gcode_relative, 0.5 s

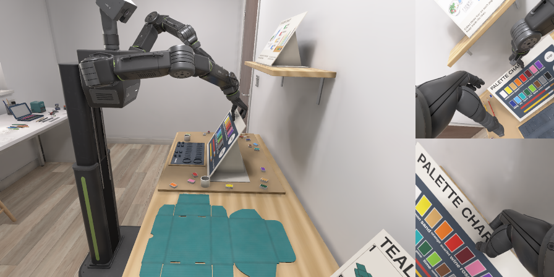R 623 29 246, -17 0 -99, 96 21 -17, 1, tips 13 25 104, 15 39 104, 3 38 103, -10 39 102, -23 40 92. L 456 184 460, 0 0 -100, -100 0 0, 81, tips 13 10 103, 18 -89 104, 3 -90 105, -11 -90 102, -24 -88 86. Base. Camera 478 -1075 563, 0 93 -36, 100 1 3

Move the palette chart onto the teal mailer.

T1 G91 G1 X-29.3 Y0.3 Z13.3 A-0.1 B2.2 C-0.1 S0.0
T1 M100 (thumb) -0.1 1.9 0.1
